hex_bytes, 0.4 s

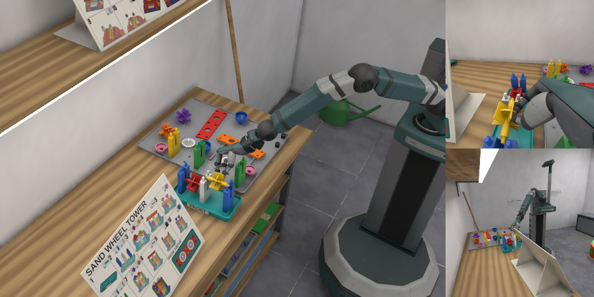R 25 1192 1219, -32 74 -59, -79 13 60, 0, tips 14 36 124, 18 48 124, 6 45 63. Base. Camera 1332, 2 66 75, 100 -3 0

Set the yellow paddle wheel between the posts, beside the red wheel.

7CE7F384980D86E891FFF800800800800800800800800800800800800
